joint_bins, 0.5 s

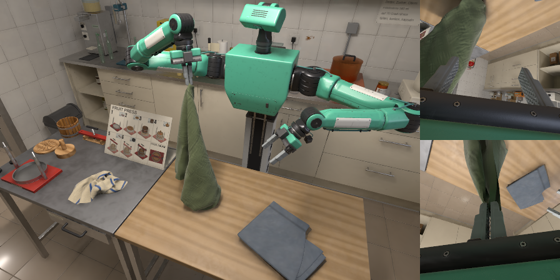R joints 106 46 -63 113 -70 107 -150, 476 -181 586, 17 18 -97, -69 72 1, 3. L joints 80 70 -81 135 -99 48 -171, 478 171 345, 36 -59 -72, 85 53 -1, 90. Torso joints 749. Camera 1311 291 985, -74 -34 -58, -41 91 0

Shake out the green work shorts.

128 127 129 128 128 129 128 11 183 128 67 128 133 109 131 209 127
